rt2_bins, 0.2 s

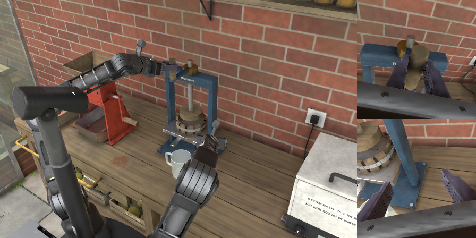R 633 -65 1121, 76 32 -57, 39 -92 0, 87. L 643 152 1418, 92 -14 -37, -15 -99 0, 28. Camera -347 -608 2038, 65 48 -58, 57 -82 -4

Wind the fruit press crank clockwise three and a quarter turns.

0 128 129 128 128 128 128 54 139 161 129 127 119 113 255
